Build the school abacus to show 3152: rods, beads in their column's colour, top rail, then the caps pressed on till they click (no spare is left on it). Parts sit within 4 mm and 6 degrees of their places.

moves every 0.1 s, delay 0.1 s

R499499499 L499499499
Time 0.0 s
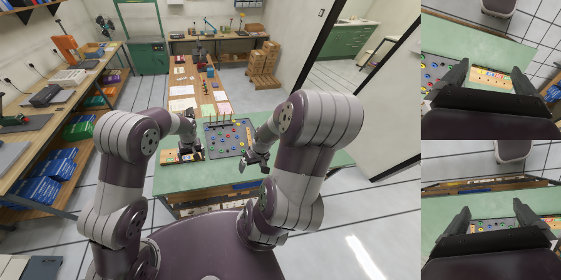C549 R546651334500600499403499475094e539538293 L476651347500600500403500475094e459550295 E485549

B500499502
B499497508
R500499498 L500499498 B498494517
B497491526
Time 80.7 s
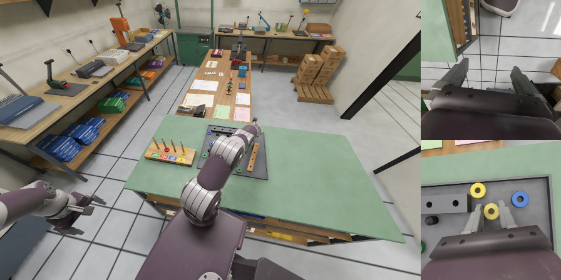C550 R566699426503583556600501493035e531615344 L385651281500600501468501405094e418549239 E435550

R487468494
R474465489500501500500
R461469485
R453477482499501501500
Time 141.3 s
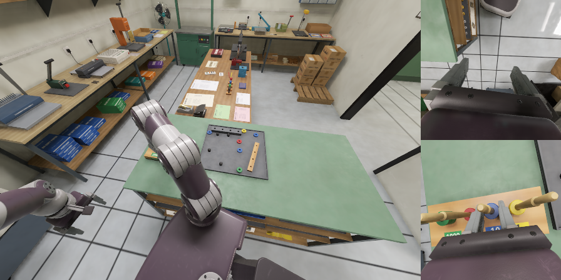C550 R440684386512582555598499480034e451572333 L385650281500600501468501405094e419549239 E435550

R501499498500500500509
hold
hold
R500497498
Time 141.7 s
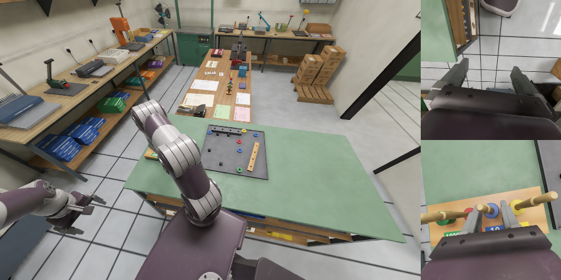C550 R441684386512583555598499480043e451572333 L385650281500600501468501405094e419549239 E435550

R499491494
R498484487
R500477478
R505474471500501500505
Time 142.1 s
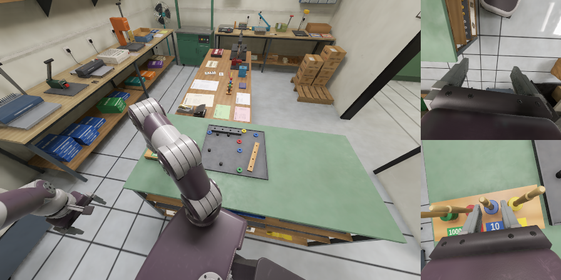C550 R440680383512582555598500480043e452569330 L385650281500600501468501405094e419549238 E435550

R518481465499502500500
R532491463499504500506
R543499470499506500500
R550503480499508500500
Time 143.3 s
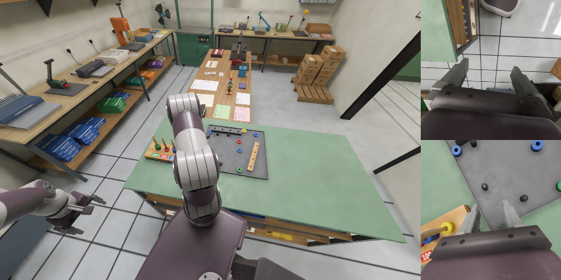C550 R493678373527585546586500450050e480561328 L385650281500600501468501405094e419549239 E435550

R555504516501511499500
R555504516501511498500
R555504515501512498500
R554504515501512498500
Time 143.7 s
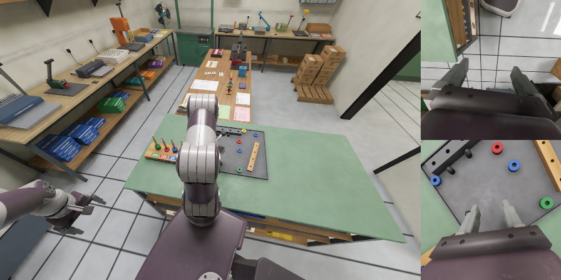C550 R515681381534584542578500437050e492565333 L385650281500600501468501405094e418549239 E435550

R554504516502512498500
R554505516502511498500
R553508515502511498500
R548512513502510498500
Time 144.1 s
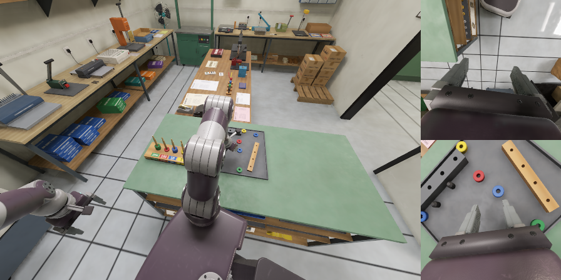C550 R537683388542583537566500425050e504570339 L385650281500600501468501405094e418549239 E435550

R534515509502507499500
R519515505501504499500
R508509501
R502503499
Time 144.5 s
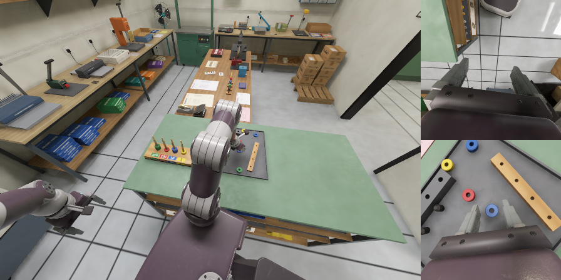C550 R549690391546582534560500420050e512578344 L385650281500600501468501405094e418549238 E435550

hold
hold
R500507500500500500497
R499514501e503512509 Le500500500
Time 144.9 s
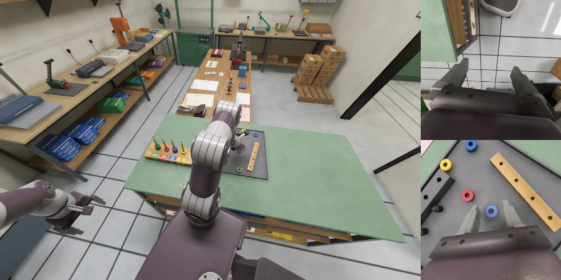C550 R549690391546582534559500420050e512579344 L385650281500600501468501405094e418549239 E435550

R499517501
R499514500
R500508499
R500503498
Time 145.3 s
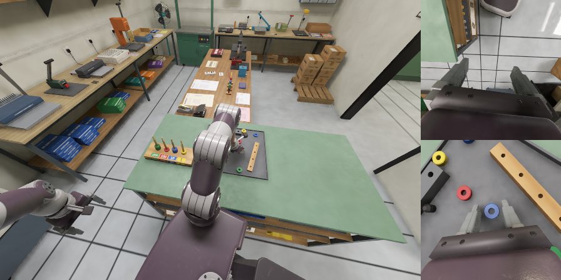C550 R549697392546582534559500419047e513584347 L385650281500600501468501405094e418549238 E435550

hold
R500500499500500501500
R500499499
R500499499500500500460
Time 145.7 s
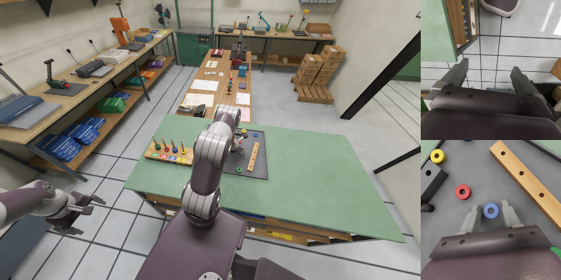C550 R549698392546582534559500420047e513585347 L385650281500600501468501405094e418549239 E435550

R500499499500500500460
R500499499500500500460
R500499499500500500490
R500499499500500500490
R500499499500500500490
hold
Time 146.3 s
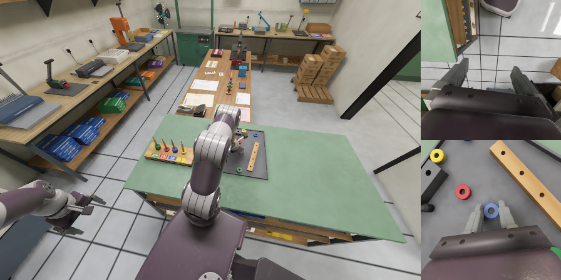C550 R549698392546582533559500419035e513585347 L385650281500600501468501405094e418549239 E435550

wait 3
R500489498
R498477498500499500500
R489466498500498500500
R477460498500496501500
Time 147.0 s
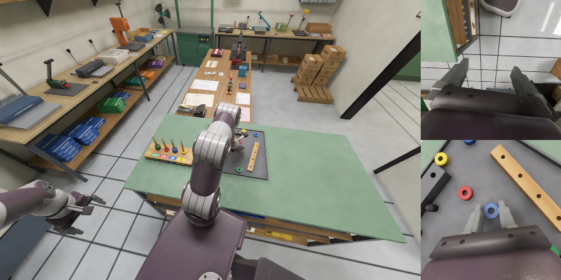C550 R548694391546582534560500420035e512581346 L385650281500600501468501405094e418549238 E435550

R464461497499493501500
R456466497498492501500
R452469497498491501500
R451471497498491502500
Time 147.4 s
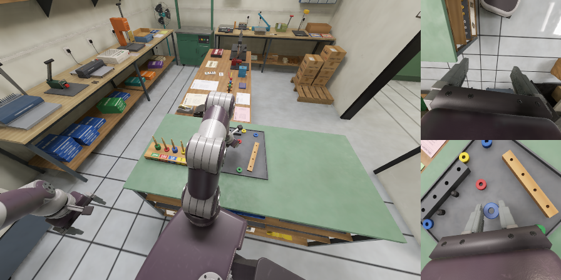C550 R535678391542583537567500425035e504567341 L385650281500600501468501405094e418549239 E435550

R451472497499490502500
R451472496499490501500
R450473496499490501500
R448475497499490501500
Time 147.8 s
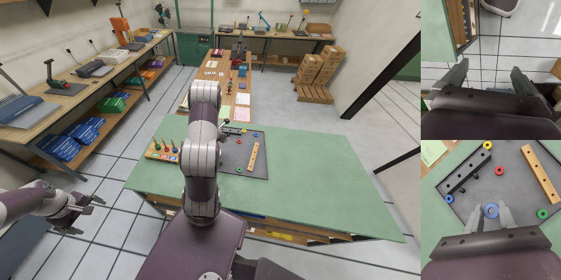C550 R514666390536584541576499435035e492556334 L385650281500600501468501405094e418549239 E435550

R447479497500490501500
R446481496500489501500
R445484496500489501500
R444487496500489501500
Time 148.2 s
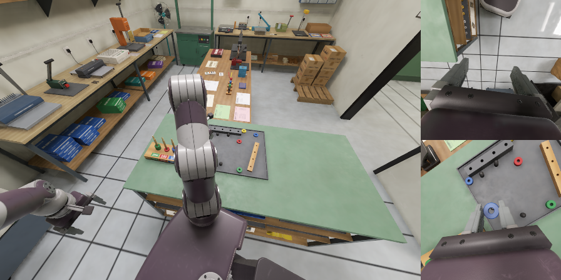C550 R493657389529584546585499447035e483548327 L385650281500600501468501405094e419549239 E435550

R444490496500489501500
R443493496500489501500
R443495496501488500500
R442496496501488500500
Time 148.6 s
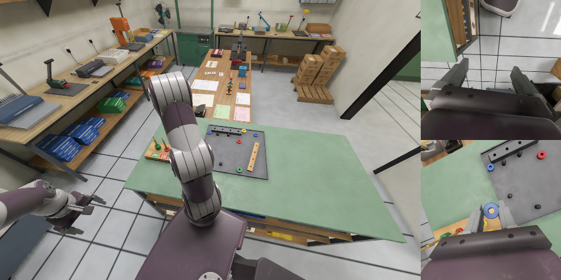C550 R469653388521584550592500461035e473546323 L385650281500600501468501405094e419549239 E435550

R444497496502489500500
R448500496502490500500
R462506497501492501500
R477511498500495501500
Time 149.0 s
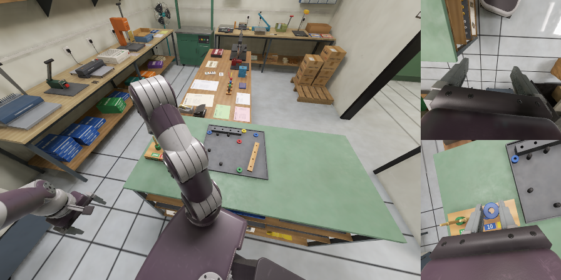C550 R446652387515583554597499475035e463548322 L385650281500600501468501405094e419549239 E435550

R490509499
hold
hold
hold
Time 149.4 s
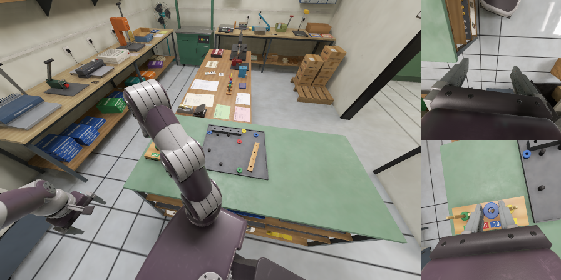C550 R440656386512583555598500480035e460551323 L385650281500600501468501405094e419549239 E435550

hold
R500502498501500500500
R500506498
R500511499
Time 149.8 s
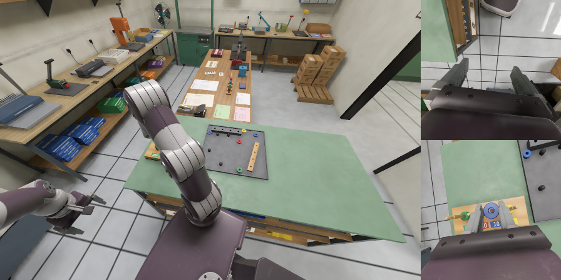C550 R440657386512582555598500480035e460551323 L385650281500600501468501405094e419549239 E435550

R501516499
R500521499
R500526499
R500534498
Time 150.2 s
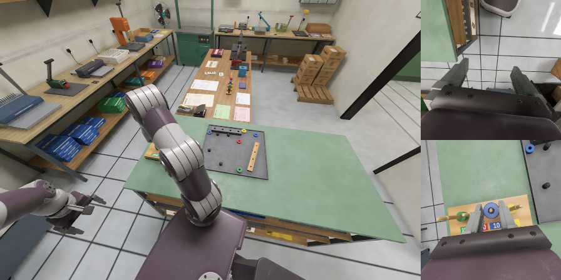C550 R440665386512583555598500480035e457556326 L385650281500600501468501405094e419549239 E435550

R500537498
R501532498
R501523498
R501512498
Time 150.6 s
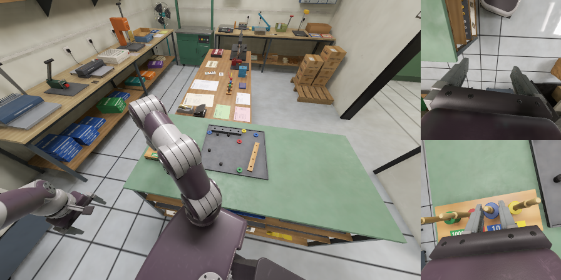C550 R441679386512582555598499480035e453567331 L385650281500600501468501405094e419549238 E435550

hold
hold
hold
hold
R500499498500500500510
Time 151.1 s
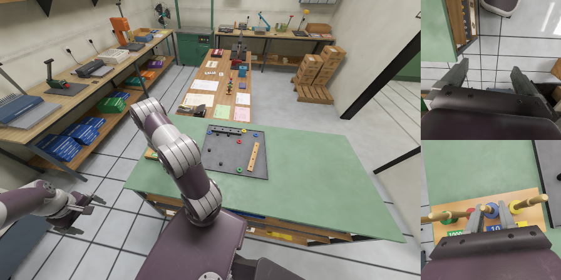C550 R440681386512582555598500480035e452569332 L385650281500600501468501405094e419549239 E435550

R500499498500500500508
hold
hold
R501497498
R499491493
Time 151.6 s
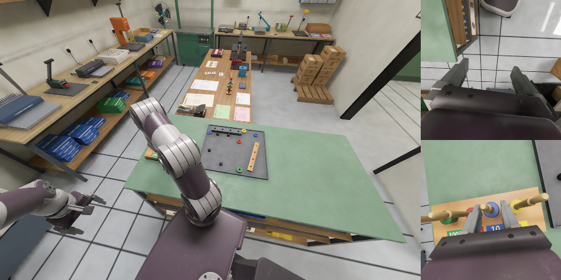C550 R440681386512583555598500480043e452569332 L385650281500600501468501405094e419549239 E435550

R498481487
R499468481
R502457480500501500504
R510450487500502500500
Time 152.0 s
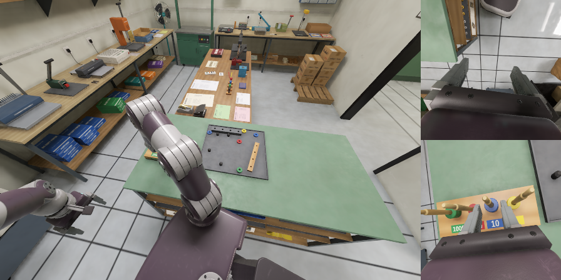C550 R440674381511582556598500480043e453563327 L385650281500600501468501405094e419549238 E435550

R517448497500503499503
R526450506499504499500
R533455510499505499500
R543466514500507499500
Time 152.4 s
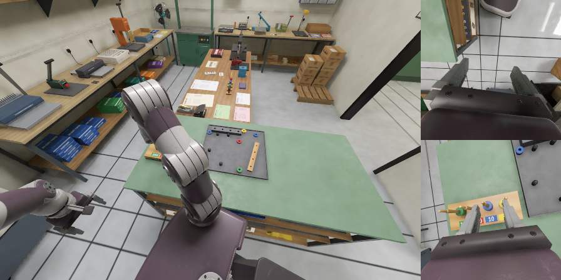C550 R446653380513582555597500477050e463547318 L385650281500600501468501405094e419549239 E435550

R550478516500508498500
R555492517500508498500
R556502518501508498503
R556510517501509498500
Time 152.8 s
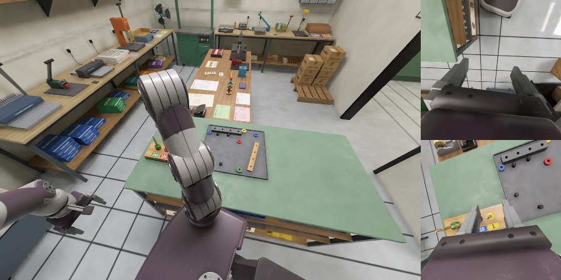C550 R465644387519583553594499467050e474542317 L385650281500600501468501405094e419549239 E435550

R554514517502509498500
R554516517502508498500
R554517517502508498500
R554517516502508498500e519516525
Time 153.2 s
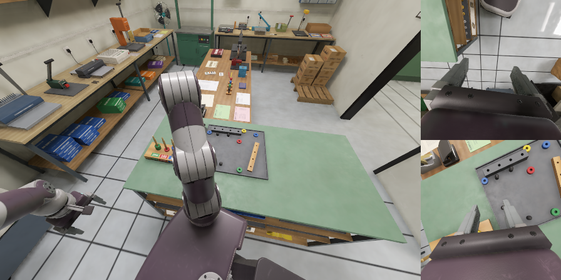C550 R487650394527581551590498456053e481546324 L385650281500600501468501405094e419549239 E435550

R554517516502508498500e520517525
R554517517502508498500e522518524
R554517517502508498500
R554517517503508498500
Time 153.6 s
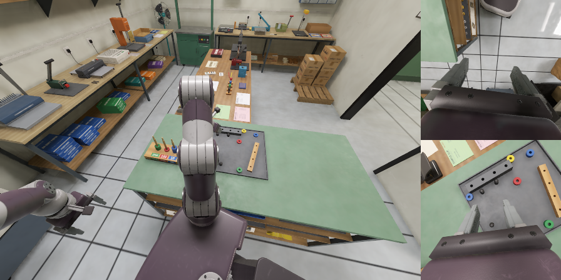C550 R509658402534580549584497447053e490553334 L385650281500600501468501405094e418549239 E435550

R554517516503508498500
R554517516503507498500
R554517516503507498500
R554517516503508498500
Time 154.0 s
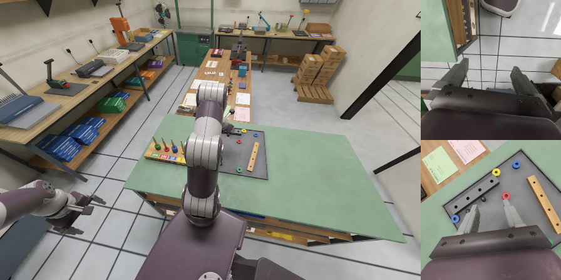C550 R531666409541578548578497438053e501563343 L385650281500600501468501405094e418549239 E435550

R554516517503508498500
R553516517503507498500
R553517516503507497500
R554517516504507497500
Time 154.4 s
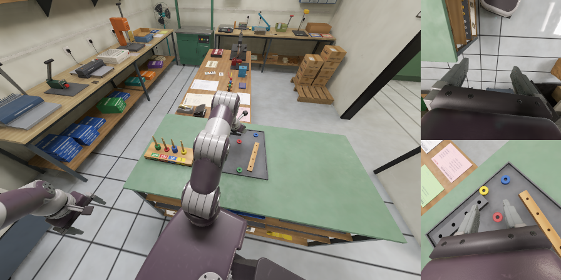C550 R553673417547576545571498430053e512574349 L385650281500600501468501405094e418549238 E435550

R554517516504507498500
R551519516504507498500
R547522515504506498500
R533522510503504498500
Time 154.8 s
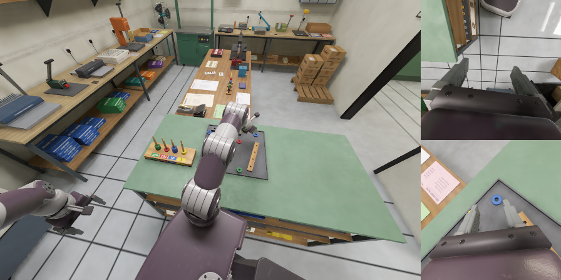C550 R574682424554573543563499423053e522590354 L385650281500600501468501405094e418549238 E435550

R519520505502502498500
R508511502
R502503500
R500499499
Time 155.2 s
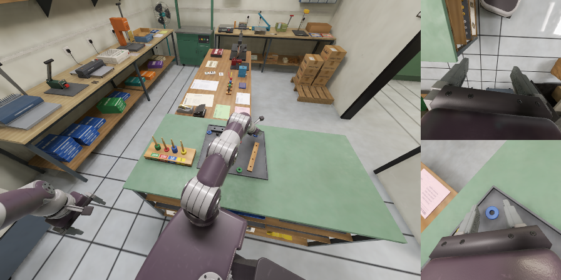C550 R584690427556571543560500420053e527603355 L384650281500600501468501405094e418549238 E435550

hold
R500500499500500500495
R500507499
R500513500500501501500
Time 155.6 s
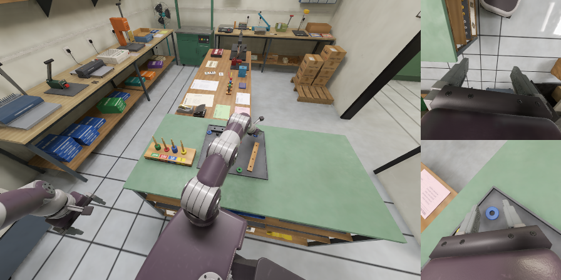C550 R584690427557570543560500420048e527603356 L385650281500600501468501405094e418549238 E435550

R500516499
R499514499
R499508499500499500500
R500503499
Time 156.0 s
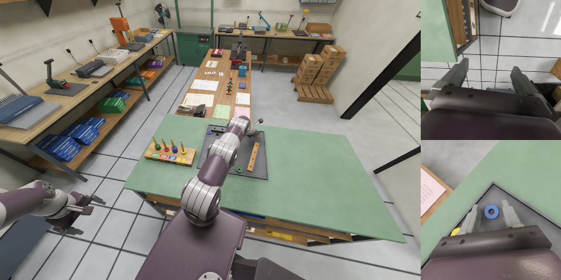C550 R584697427556571542560500420048e527609356 L385650281500600501468501405094e418549238 E435550

R500500498500500500500
hold
hold
R500499499500500500460
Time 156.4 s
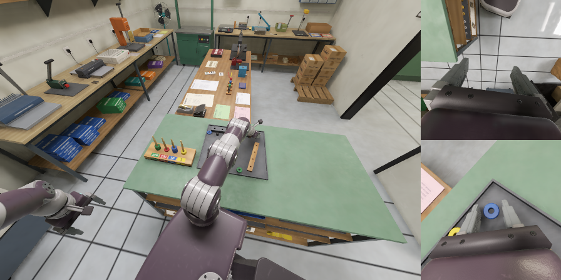C550 R584698428556571542560500420048e527610356 L385650281500600501468501405094e418549238 E435550

R500499499500500500460
R500498498500500500460
hold
hold
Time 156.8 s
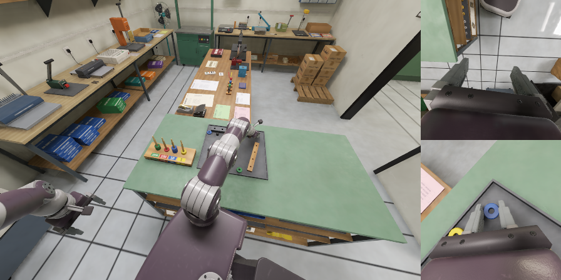C550 R584698428556571542560500420035e527610356 L385650281500600501468501405094e418549238 E435550

hold
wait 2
R499499498
hold
hold
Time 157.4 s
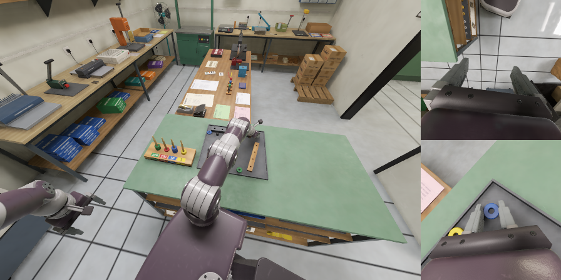C550 R584698427556571542560500420035e527610356 L385650281500600501468501405094e418549238 E435550

hold
R499489498
R497478497
R485467494500498500500
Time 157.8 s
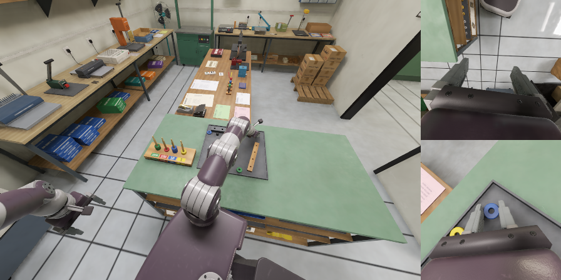C550 R583695427556571542560500420035e527609356 L385650281500600501468501405094e418549238 E435550

R472464490499496501500
R459467486499494501500
R451476483498493502500
R448481483498493502500
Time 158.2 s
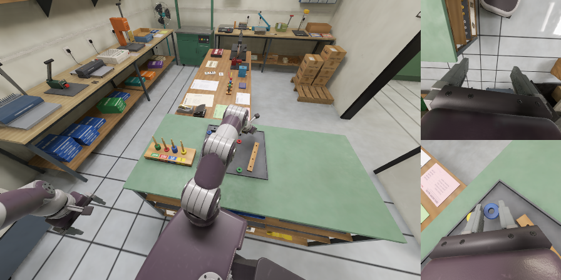C550 R571682424553571546565500424035e522591354 L385650281500600501468501405094e418549238 E435550

R448482483498493502500
R448483483498493501500
R447482483498493501500
R447482483499492501500e474472489 Le500500500
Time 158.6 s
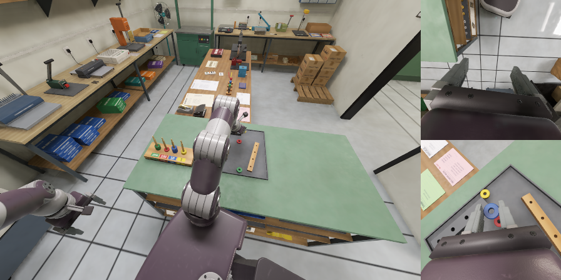C550 R549674417547573549573499431035e511577349 L385650281500600501468501405094e418549238 E435550

R447483483499492502500
R447484484499492502500
R448484484499493501500
R447485483499492501500
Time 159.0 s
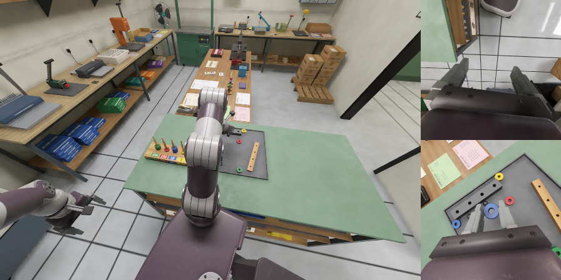C550 R527667411540574554580500440035e500566343 L385650281500600501468501405094e418549239 E435550

R446485483499492501500
R446487483500492501500
R446488483500492501500
R446489483500492500500
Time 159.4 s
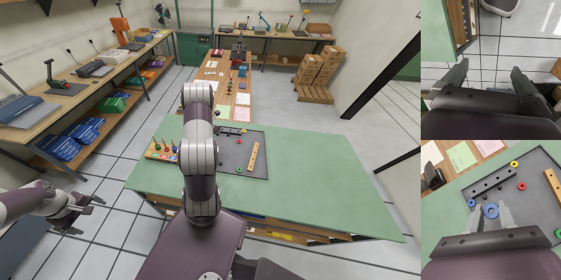C550 R505661404534574558586500449035e489558336 L385650281500600501468501405094e418549239 E435550

R446489483500492500500
R445490483500492501500
R445491484501492501500
R445492483501492500500
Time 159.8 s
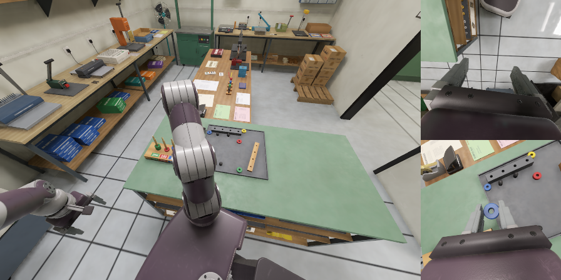C550 R482657398527574562591500459035e478554330 L385650281500600501468501405094e419549239 E435550

R445492483501492500500
R445491483501491500500
R445492483501491500500
R446493483501492500500
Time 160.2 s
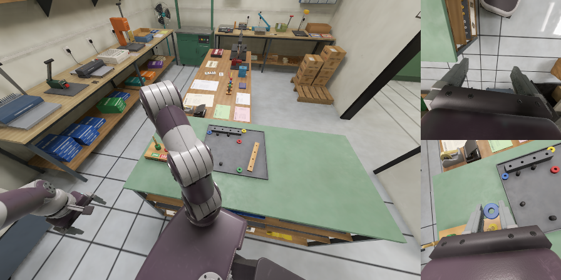C550 R459653391521572566595500470035e468552324 L385650281500600501468501405094e419549239 E435550

R450496484501493500500
R463503488501494500500
R478509492
R491508496
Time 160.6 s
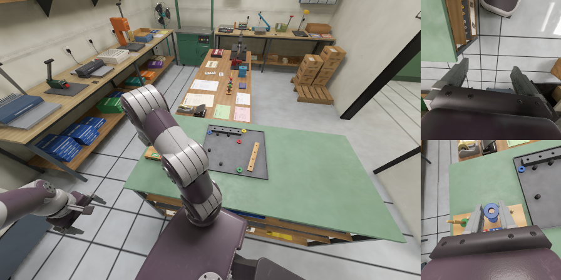C550 R442654386515571569598499479035e459553320 L385650281500600501468501405094e419549239 E435550

R497503498
hold
hold
hold
hold
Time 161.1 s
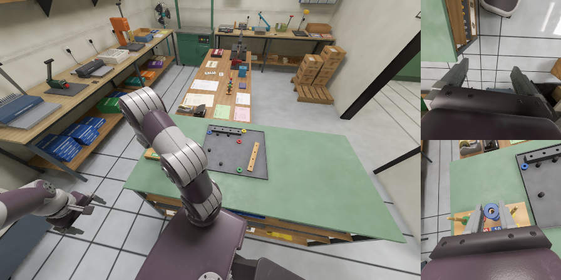C550 R440655386515571569598500479035e457554320 L385650281500600501468501405094e419549239 E435550

R501499499
R502499499
hold
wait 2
R501502500500499500500
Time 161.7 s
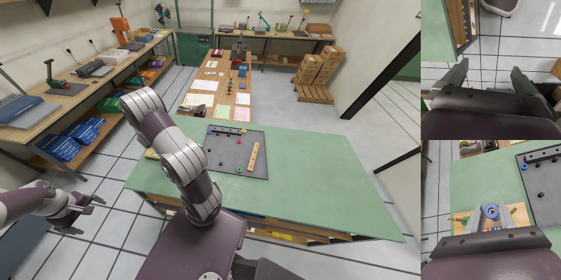C550 R440655386515571569598500479035e457554320 L385650281500600501468501405094e419549239 E435550

R501507501
R501511501
R500514500
R500518500
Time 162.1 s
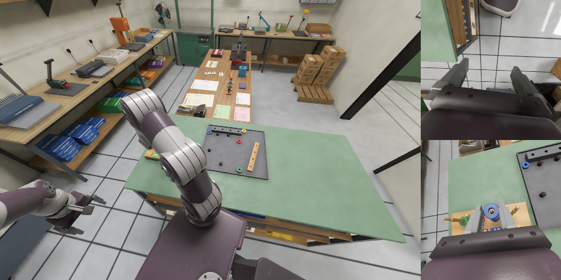C550 R440659386514571569598500480035e456556322 L385650281500600501468501405094e419549239 E435550

R500524499
R500529499
R500532498
R500528497
